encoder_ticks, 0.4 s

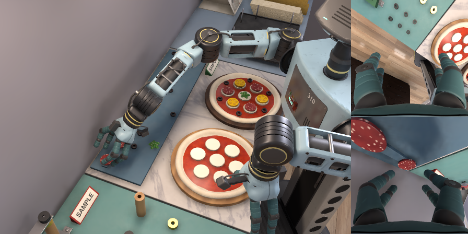R joints 94 14 -101 59 71 -48 -48, 726 -46 62, 66 17 -73, -25 97 0, 57, tips 18 -37 131, 19 37 131, -19 36 131, -19 -36 131. L joints -10 135 28 96 -44 95 -66, 417 318 266, 0 0 -100, 0 -100 0, 112, tips 19 66 131, 19 -66 131, -19 -66 131, -19 66 131. Torso joints 615. Base. Camera 676 659 964, -16 -66 -73, -98 22 2
3114,2210,903,2724,2854,1505,1504,57,18,-37,131,19,37,131,-19,36,131,-19,-36,131,1933,3585,2363,3140,1542,3133,1295,112,19,66,131,19,-66,131,-19,-66,131,-19,66,131,615,0,0,2048

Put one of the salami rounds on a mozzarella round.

3094,2196,907,2682,2859,1536,1461,57,18,-37,131,19,36,131,-19,36,131,-19,-36,131,1933,3585,2363,3140,1543,3133,1295,112,19,66,131,19,-66,131,-19,-66,131,-19,66,131,615,0,0,2048
